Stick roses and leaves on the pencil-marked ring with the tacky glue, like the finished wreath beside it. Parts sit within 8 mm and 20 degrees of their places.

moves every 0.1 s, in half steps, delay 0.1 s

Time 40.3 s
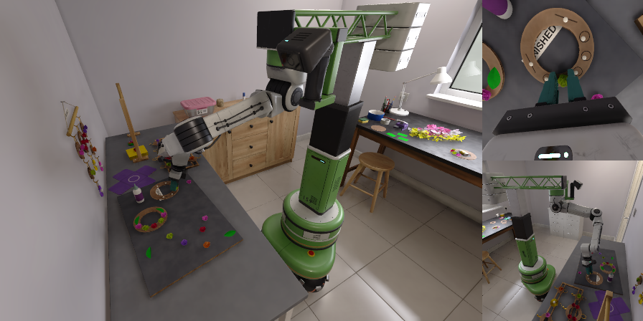C533 R411675458467594503507500600021e461571397

hold
hold
hold
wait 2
R504486500
R514470496
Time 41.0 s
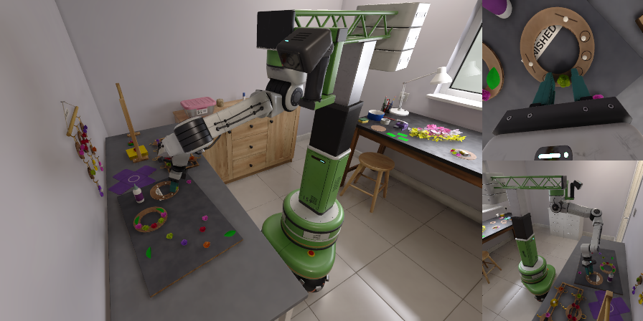C533 R411676458467594503507500600034e461571397

R535456478500496500500e517462470
R557452456500490500500e531454453
R574458434499482497500
R584470419500474496500
R588478412500470496500
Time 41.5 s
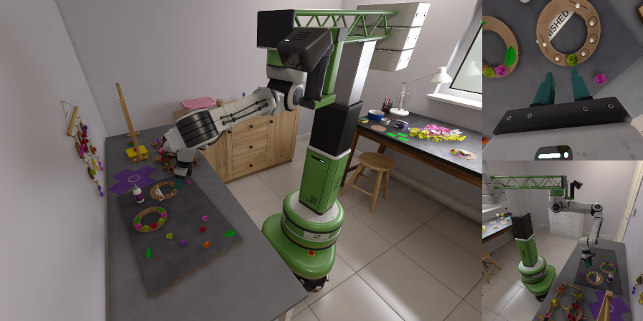C533 R422665449467595500500500600034e467562387

R588486407500468496500
R587490406500468496500
R587494406501468498500
R582498411499468497500
R573504419499472497500
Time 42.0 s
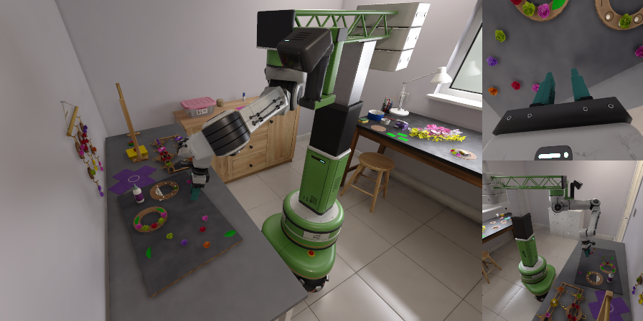C533 R445662425471595492472499596034e489557368

R552514435499478497500
R535524453500486500500
R515524474500494500500
R501520489
R497512498
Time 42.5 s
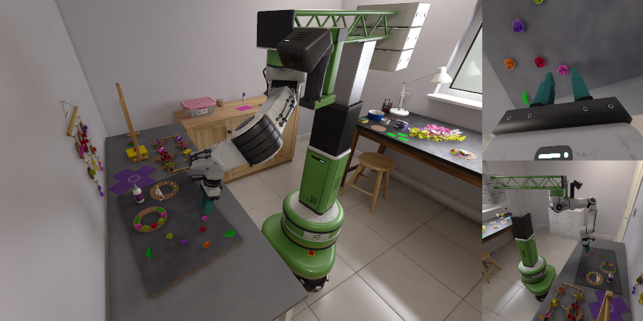C533 R457666410474596488456500590034e505558361

hold
hold
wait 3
R499498502
hold
hold
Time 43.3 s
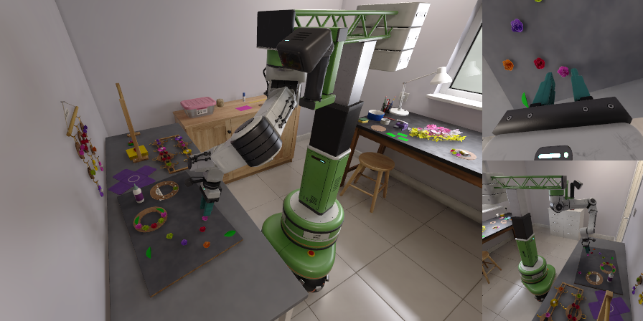C533 R457667410474596487456500590034e505559361

hold
R496516500
R492532498
R490540497
R490536497
R493526496
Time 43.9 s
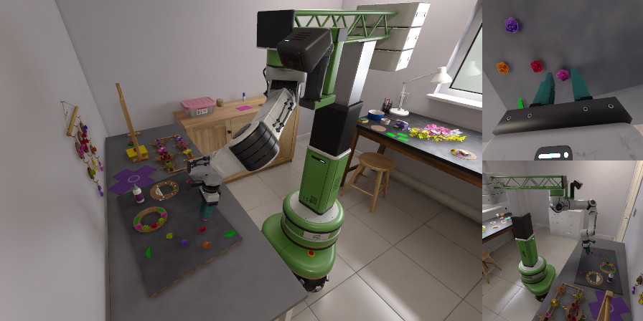C533 R455673409474596487456500590034e503563362

R497514498
R498506499
hold
hold
R502498501500500500486
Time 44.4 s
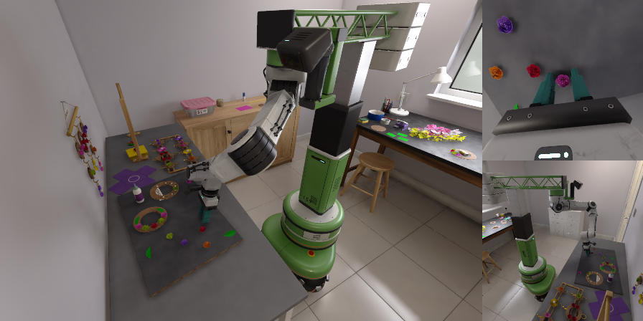C533 R454677409474596487456500590034e502566362

hold
hold
hold
hold
hold
hold
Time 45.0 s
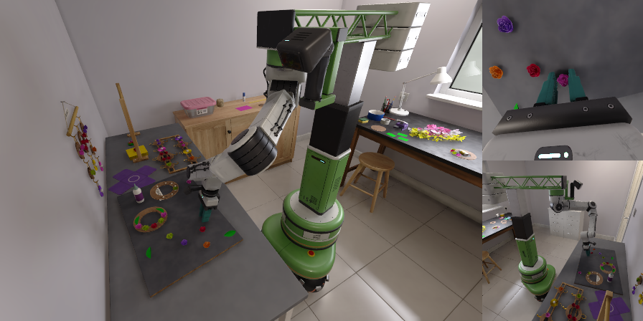C533 R454677409474596487456500590024e503566362

hold
hold
R500486500
R495472504
R477458521500498500500
R453454540500496500500
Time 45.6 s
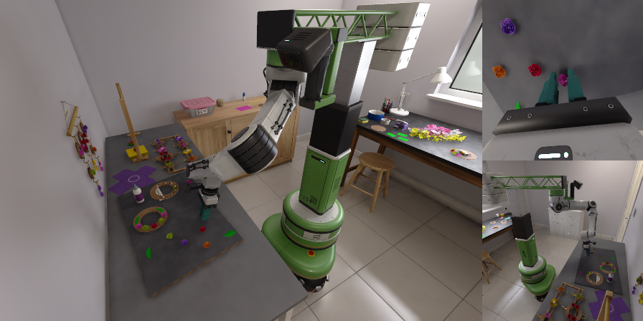C533 R454674409474596487456500590021e502564362

R432460560497494501500
R419472572497492501500e411510549
R413482578499490502500e409516557
R410488578499490502500e412520563
R410492578499492502500e419524567
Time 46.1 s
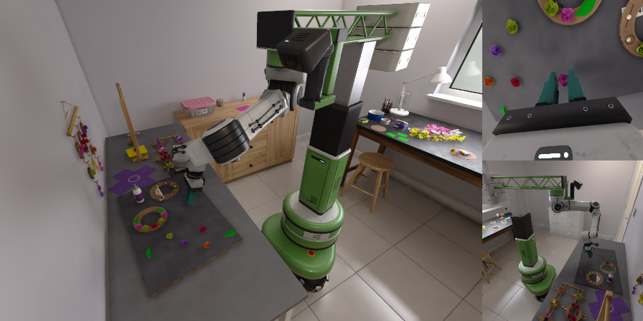C533 R436665425474595485450500587021e484564372

R413496577499492502500e423522572
R419500571499492502500e432522572
R426506566501492503500e443524569
R442516550501494503500
R459522537499496502500
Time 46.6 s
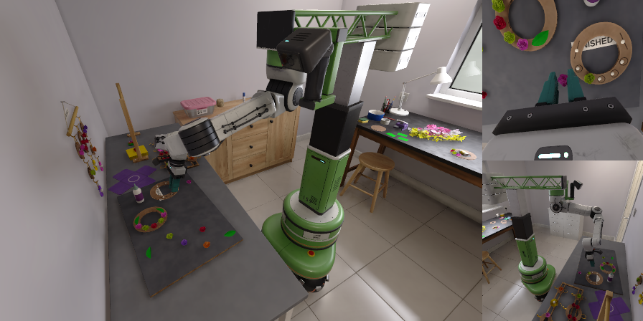C533 R414665444475595482444500583021e465570391

R478522520
R492520507
hold
hold
hold
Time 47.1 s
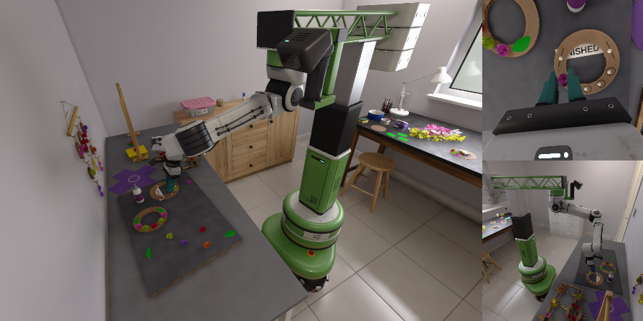C533 R408670449475595481442501582021e461575397

hold
hold
R501500498
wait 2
R502500501
hold
R502502501
R502512501
